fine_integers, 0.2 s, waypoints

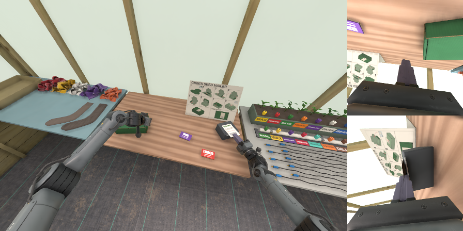R 728 -398 85, 94 33 -10, -9 -3 -100, 0. L 754 202 178, 61 -18 -77, 28 96 0, 0. Base. Camera 239 5 801, 68 4 -74, 6 -100 0
72776,-39774,8524,-14290,10187,-9208,28,75413,20168,17798,3474,24270,-1238,0,0,0,0

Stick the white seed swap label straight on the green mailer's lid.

70721,-40596,11230,-14330,10218,-9203,0,75355,20083,17771,3470,24272,-1246,0,-9,-6,-1
